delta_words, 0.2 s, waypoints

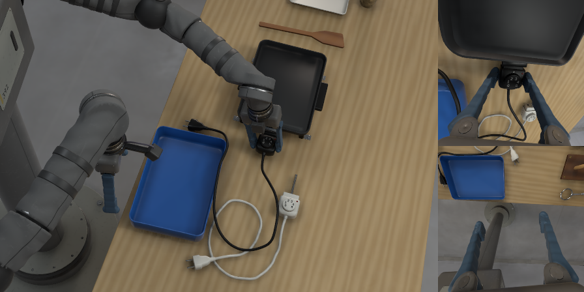R -157 1252 648, 0 100 0, -5 0 -100, 124. L 213 1553 927, 21 98 -5, 94 -21 -27, 55. Camera 1597, 4 86 51, 100 -5 0

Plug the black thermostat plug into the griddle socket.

R right 0 tipaway 0 L right 6 away 19 tipaway 1 ccw 1 close 15
